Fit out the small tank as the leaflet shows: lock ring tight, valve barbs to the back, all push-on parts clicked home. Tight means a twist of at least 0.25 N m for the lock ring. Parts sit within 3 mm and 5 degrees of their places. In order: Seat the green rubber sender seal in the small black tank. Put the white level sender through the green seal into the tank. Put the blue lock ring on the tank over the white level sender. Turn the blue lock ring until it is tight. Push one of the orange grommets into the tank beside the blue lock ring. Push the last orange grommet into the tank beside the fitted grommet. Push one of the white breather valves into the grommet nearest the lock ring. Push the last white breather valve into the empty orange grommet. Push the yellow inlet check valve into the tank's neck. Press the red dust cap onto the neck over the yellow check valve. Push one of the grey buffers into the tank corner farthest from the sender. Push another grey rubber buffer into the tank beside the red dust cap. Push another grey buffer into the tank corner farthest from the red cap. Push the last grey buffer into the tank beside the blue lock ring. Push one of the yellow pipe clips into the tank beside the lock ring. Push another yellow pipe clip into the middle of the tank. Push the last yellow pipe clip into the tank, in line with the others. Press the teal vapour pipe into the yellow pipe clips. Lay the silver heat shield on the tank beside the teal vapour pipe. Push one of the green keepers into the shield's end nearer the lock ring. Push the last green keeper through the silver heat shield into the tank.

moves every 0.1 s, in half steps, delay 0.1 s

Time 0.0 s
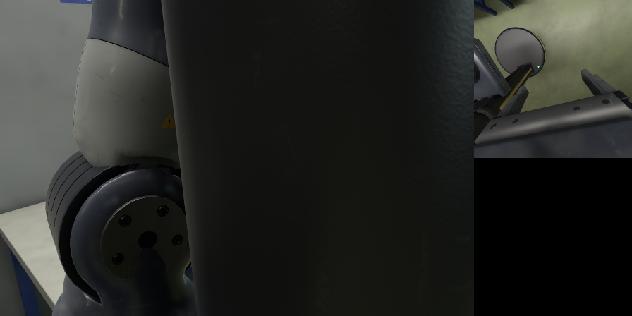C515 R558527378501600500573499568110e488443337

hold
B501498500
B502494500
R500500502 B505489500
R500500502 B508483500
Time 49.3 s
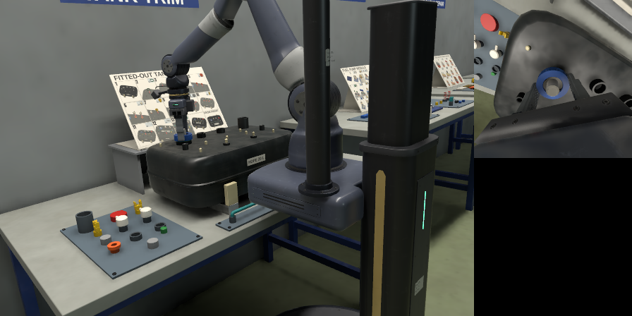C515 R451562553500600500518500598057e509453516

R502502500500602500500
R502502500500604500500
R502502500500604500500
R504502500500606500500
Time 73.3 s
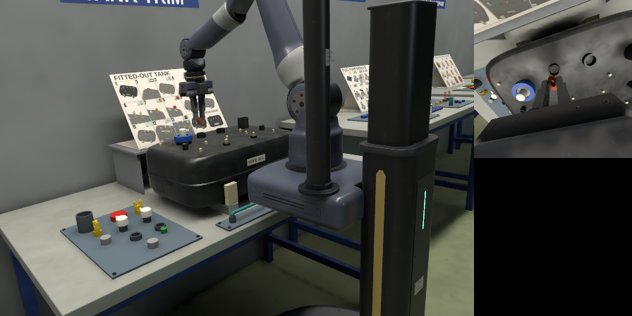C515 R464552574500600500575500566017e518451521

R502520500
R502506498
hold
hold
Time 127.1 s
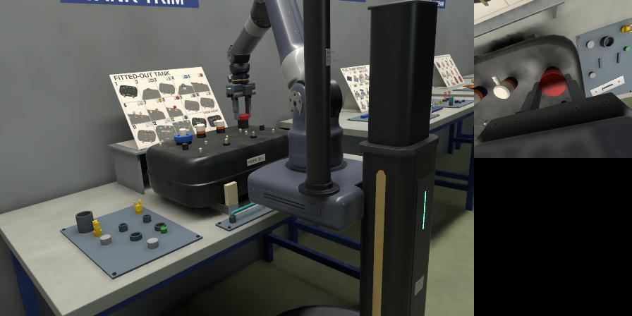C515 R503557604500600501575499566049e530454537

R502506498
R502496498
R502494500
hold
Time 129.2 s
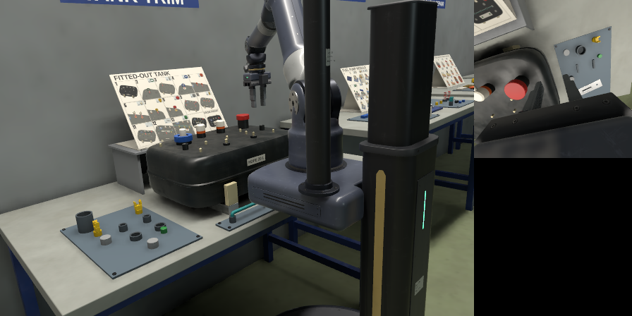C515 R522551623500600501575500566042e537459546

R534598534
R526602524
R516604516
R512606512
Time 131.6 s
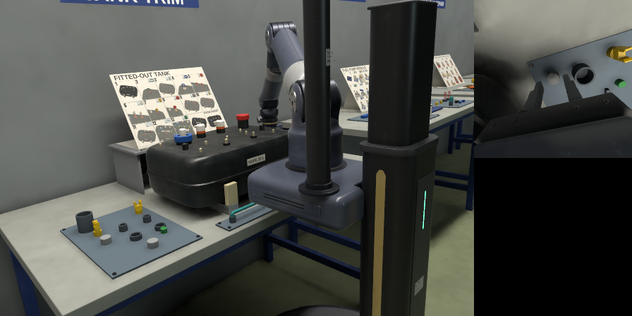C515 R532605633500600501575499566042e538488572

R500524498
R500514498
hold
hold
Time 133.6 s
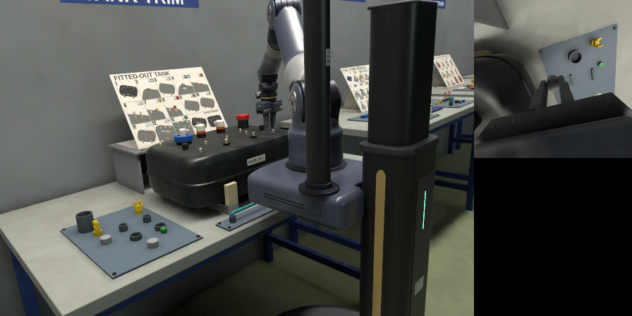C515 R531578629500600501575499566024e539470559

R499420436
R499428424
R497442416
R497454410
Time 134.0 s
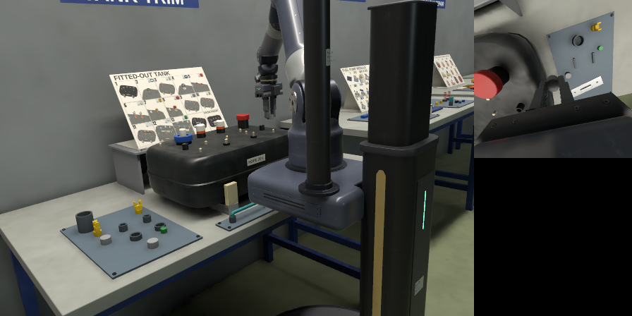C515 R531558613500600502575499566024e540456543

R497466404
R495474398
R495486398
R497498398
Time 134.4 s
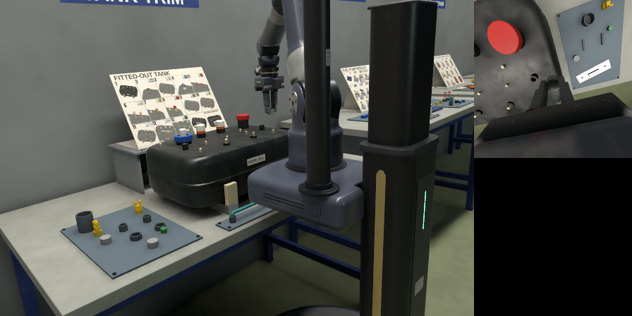C515 R529552595500600502575499566024e542447525

R497516406
R497530424
R497536456
R500534482
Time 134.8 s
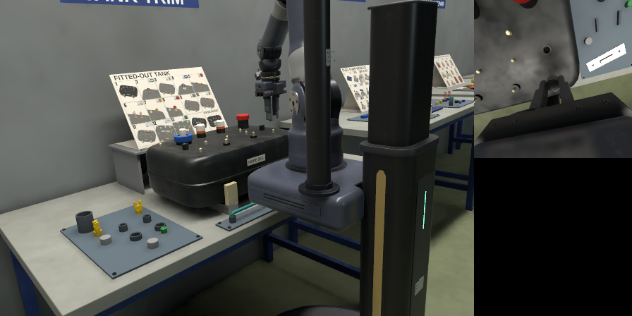C515 R528555575500600501575499566024e543443511

R502520496
R502506500
hold
hold
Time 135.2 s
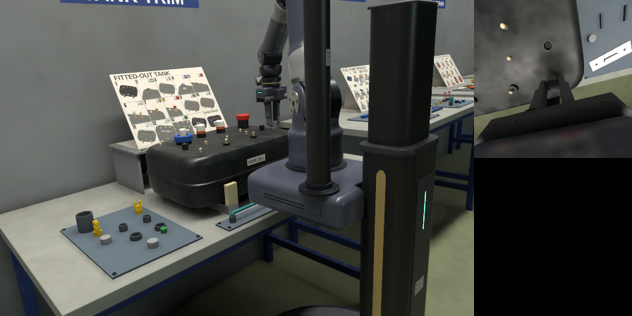C515 R528560573500600501575499566025e542443513

hold
hold
hold
R500500502
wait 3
R500510498
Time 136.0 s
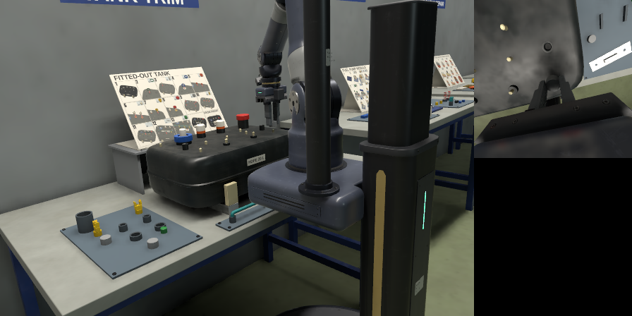C515 R528560574500600501575499566027e542443513

R500520498
R500524500
R502524500
R500524498
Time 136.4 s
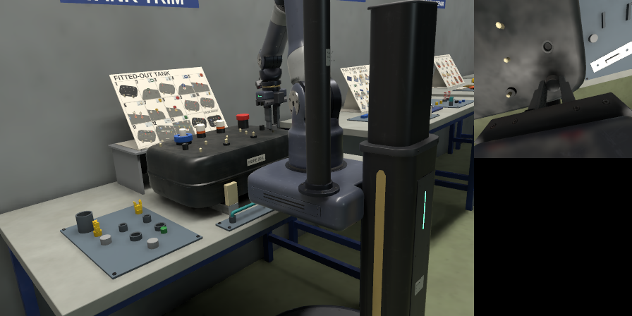C515 R528563573500600501575499566027e542444516

R500520498
R500518498
R500516498
R500506498
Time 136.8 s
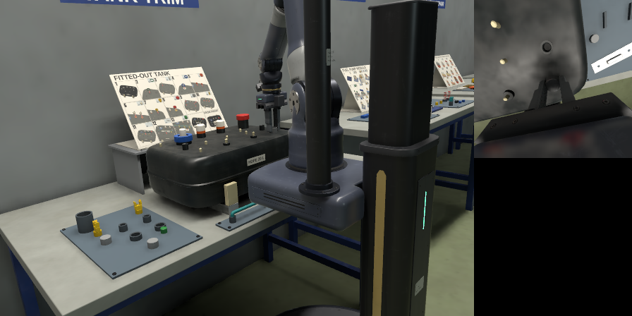C515 R528565573500600501575499566027e541444518

R500496500
R500494500
hold
hold
R500496500500500500513
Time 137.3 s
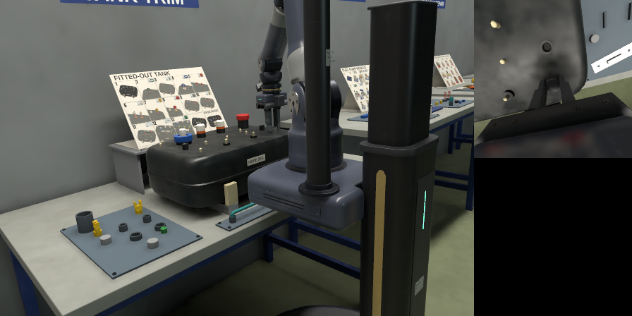C515 R528565573500600501575499566027e541444517

R500500500
hold
hold
R500496498
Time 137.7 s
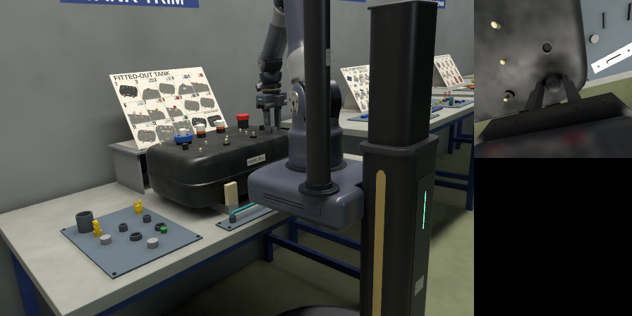C515 R528565574500600501575499566040e541444517

R500492498
R502480500
R504466502500498500500
R512448514500486500500
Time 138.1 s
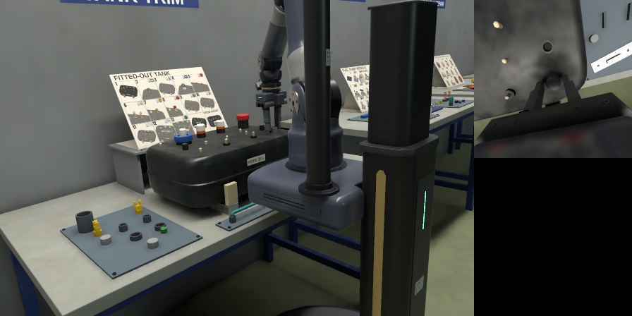C515 R528563573500600501575499566040e542444516

R522442530500474500500
R539456551498468500500
R549482565498466498503
R553504571500466498500
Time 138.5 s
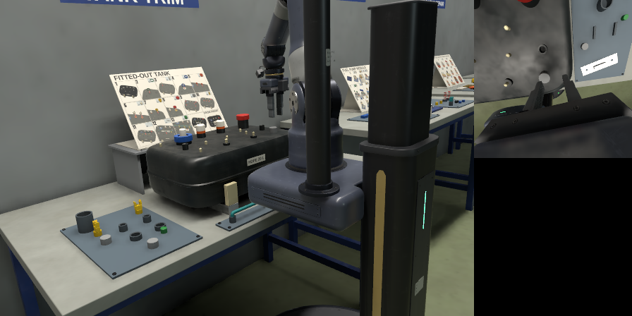C515 R533552580500600501563499577040e544443513

R553516571500466500500
R551534567500466500500
R545550559502466500500
R537564547502464500500
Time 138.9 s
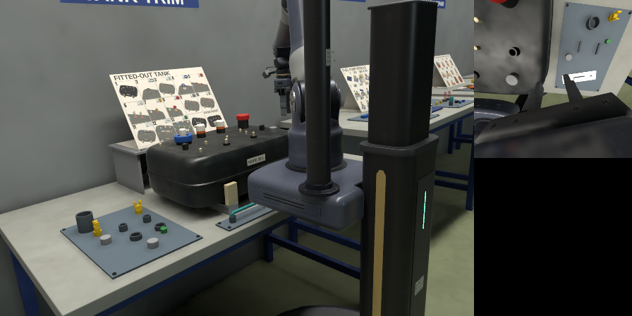C515 R545556595500600500542500591043e546447527

R531572540502464498500
R522582530502466498500
R518584522502466500500
R512586516500466500500
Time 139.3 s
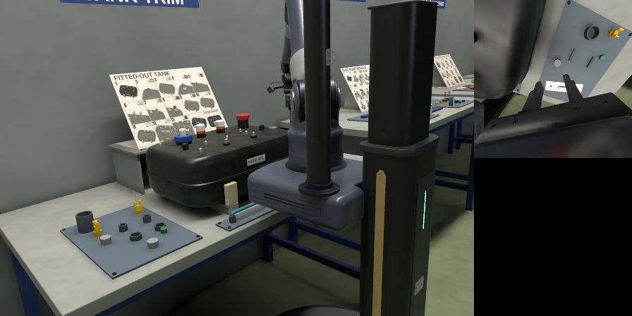C515 R552572604500600501516499599043e549455542

R508588510500466500500
R504588506502466500500
R504580504502470500500
R502562500500480500500
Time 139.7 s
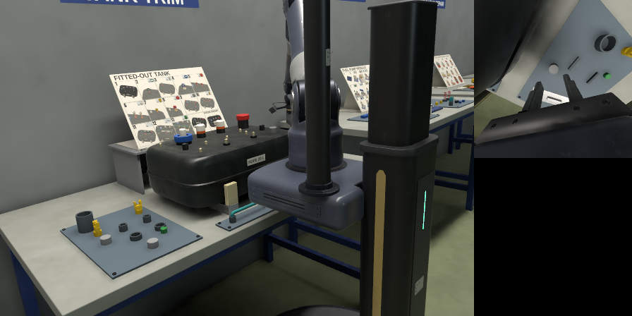C515 R554591607500600500490500599043e551465555

R500544498500490500500
R500520498
hold
R500500498
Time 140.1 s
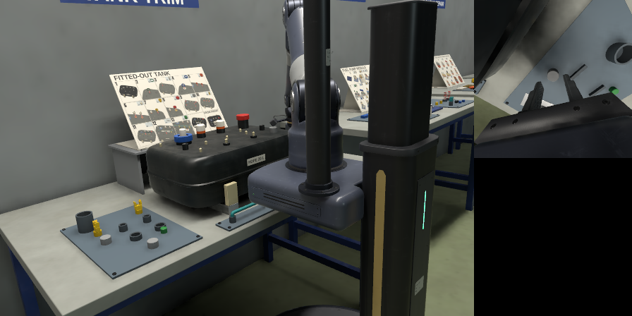C515 R554601607500600500480500598043e551471561

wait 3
R500498498
hold
R500498498
hold
hold
R500510500
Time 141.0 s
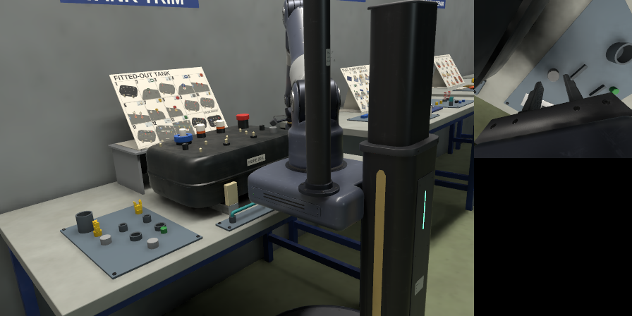C515 R554601607500600500480500598043e551471561

R500524500
R500534500
R500536500
R500532498
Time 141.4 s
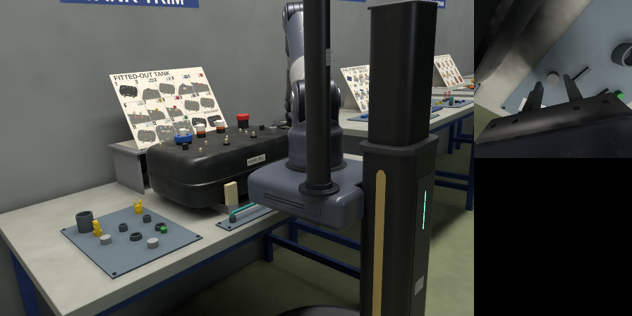C515 R554607607500600500480500598043e551474563

R500526498
R500514498
hold
hold
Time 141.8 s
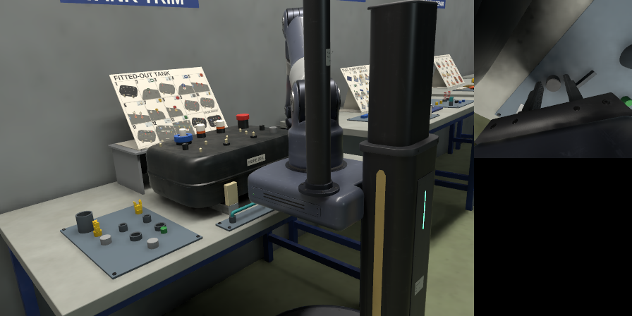C515 R554611607500600500480500598043e551478566

R500498500502500500460
R500498500502500500460
R500498498500500500463
hold
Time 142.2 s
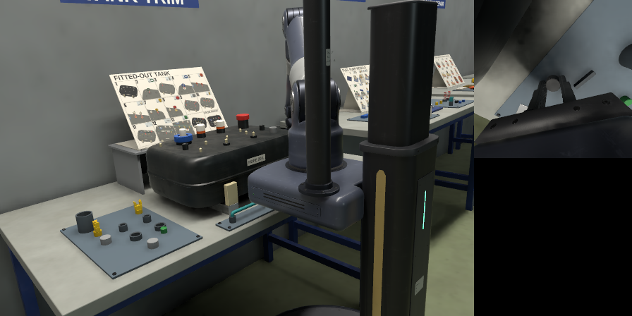C515 R554611607500600501480499598027e551478566

hold
R500500500
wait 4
R500482500
R500462500500502500500
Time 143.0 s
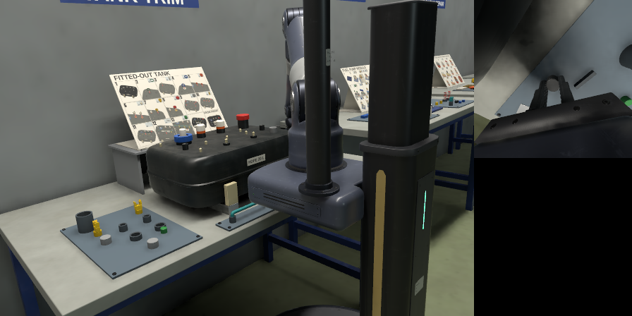C515 R554611607500600501480499598024e551478566

R500436498500510500500
R498414496500520500500
R494400496500526500500
R490396496500530500500
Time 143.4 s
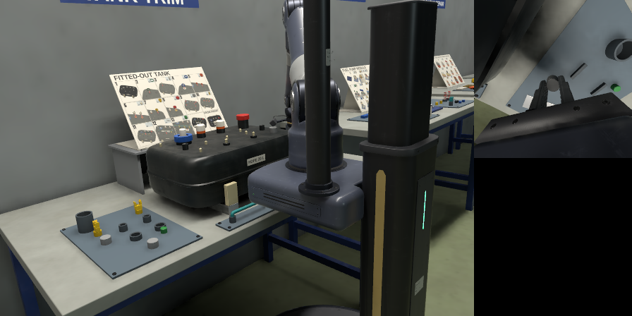C515 R554599607500600501488499599024e551470559

R484396492500532500500
R478400490498530500500
R470400486498530500500
R462406485500532500500
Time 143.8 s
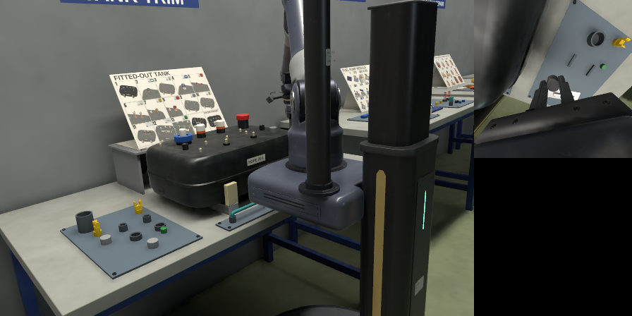C515 R550576605501600501511499599024e548457545

R450410479500532500500
R440422475498530500500
R426434471500530502500
R416450467500532502500
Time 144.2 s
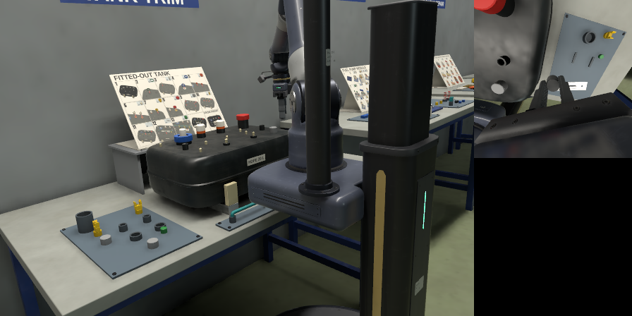C515 R540557601501600501534499594024e544450532

R409468463500532500500
R405484463498530500500
R403498461498530502500
R405510463500530502500
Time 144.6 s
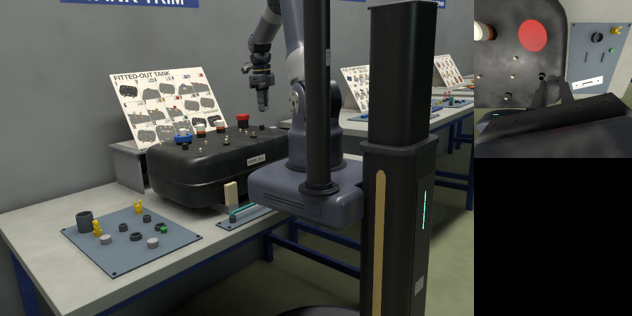C515 R520549594501600501555498584024e539447524

R416528467500530502500
R430544473500528502500
R458546485500520502500
R486536494500510502500
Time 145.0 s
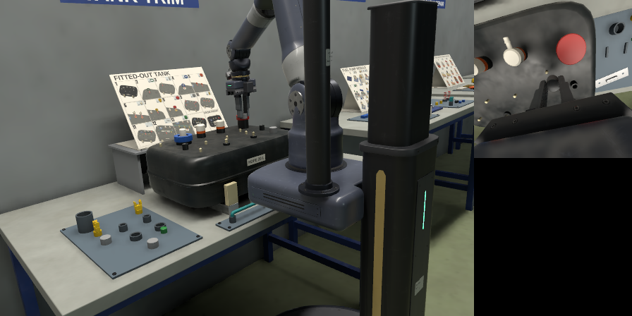C515 R501555587501600501572499569024e532448524

R500520498
R502506500
hold
hold
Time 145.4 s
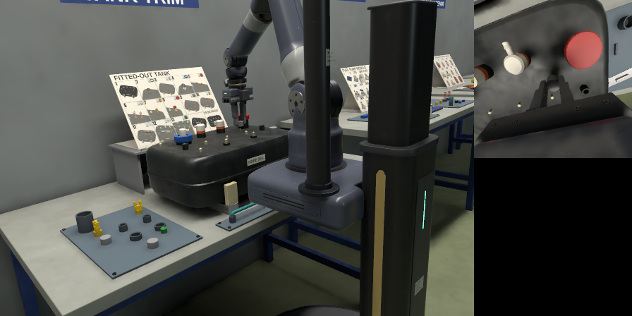C515 R499560586500600501575500566024e530449526

hold
hold
R502500500
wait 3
R500510498
R500520498
R502524498
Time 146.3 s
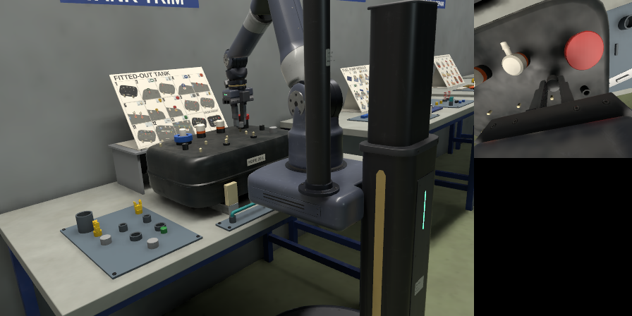C515 R500561586500600501575500566024e530449527

R502522498
R502526498
R502528498
hold
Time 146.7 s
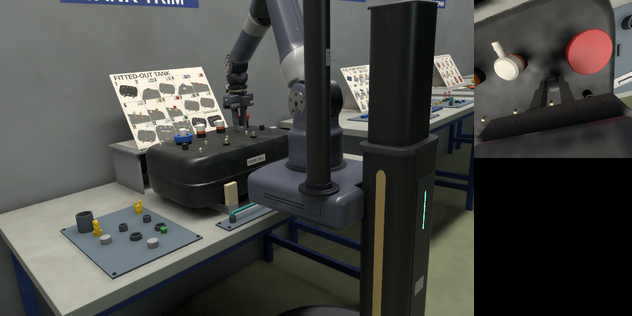C515 R500565586500600501575499566025e528450529

hold
R502506498
R502496498
R502494498
hold
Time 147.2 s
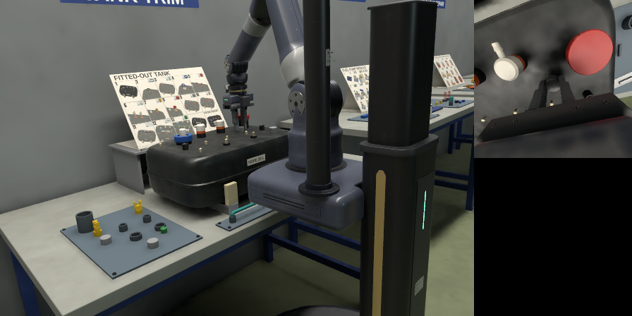C515 R500565586500600501575499566026e528451529

hold
R502496498500500500514
R502498498
R502500498
R500500500
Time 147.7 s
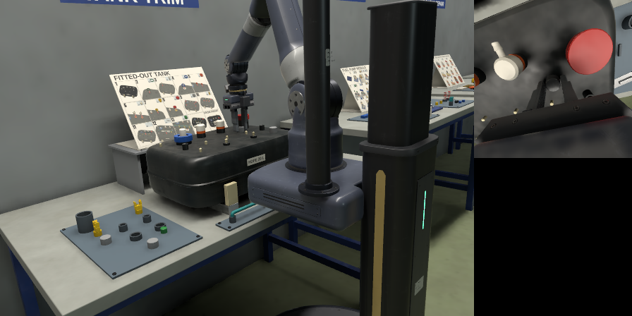C515 R500565586500600501575500566036e529450529

R500496500
R500490500
R502478500
R500462496
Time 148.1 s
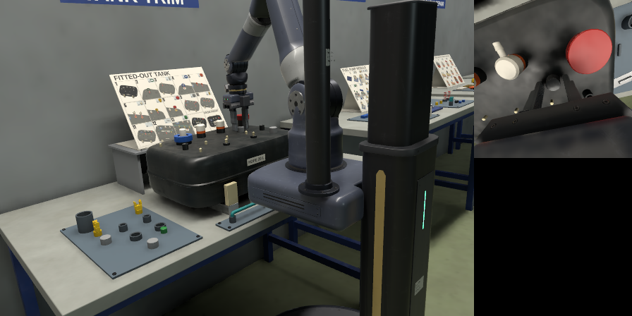C515 R500564586500600501575499566041e529450529

R492442482
R481430464
R471438438
R461458417
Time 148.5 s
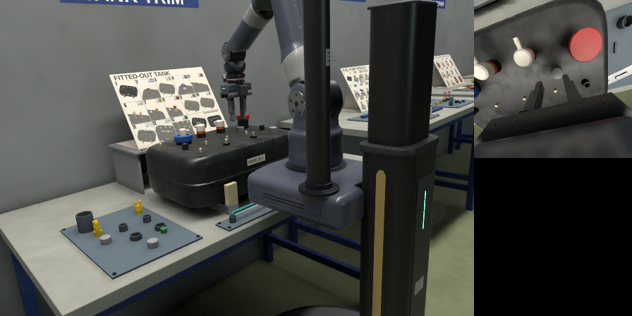C515 R497553583500600501575499566041e531447521

R455478407
R453490403
R453498405
R451504403
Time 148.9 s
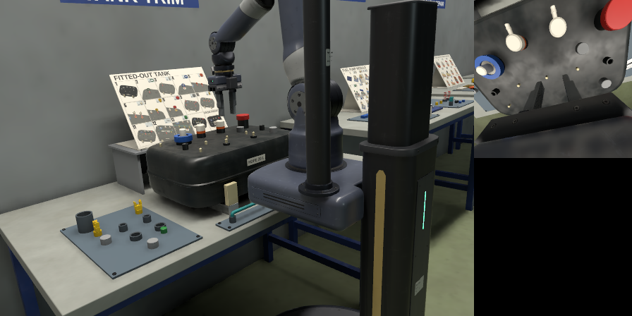C515 R488547564500600502575499566041e534443508

R453508405
R451510403
R453514405
R451518403
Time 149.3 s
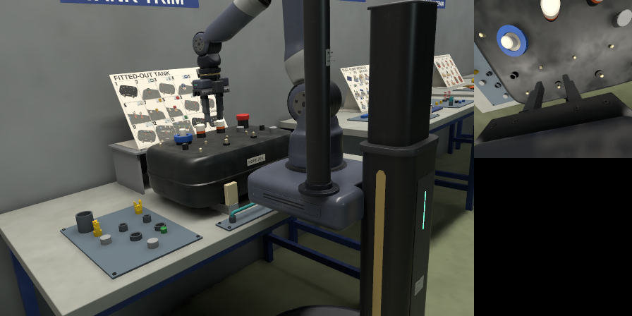C515 R477548543500600502575499566041e534442502

R453518405
R453520407
R453522405
R453524405
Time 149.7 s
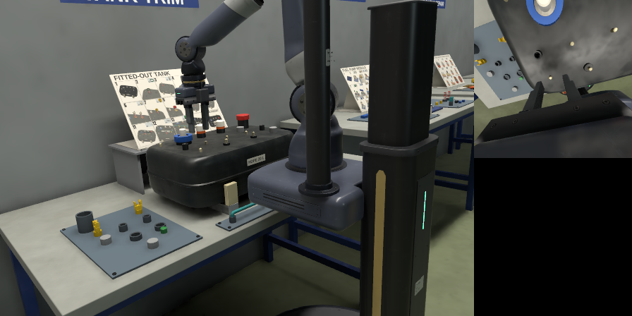C515 R466552522500600502575499566041e530442498

R453528407
R453532409
R453536409
R455540411
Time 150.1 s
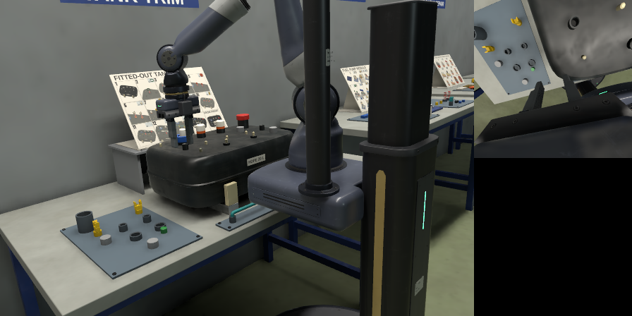C515 R457557504500600501575499566041e520445495

R455548413
R457554415
R459560421
R463568427
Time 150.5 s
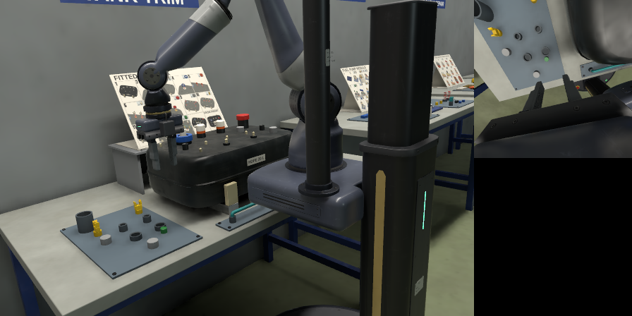C515 R447566485500600501575499566041e507450488

R469580436
R473588448
R481594464
R490592478
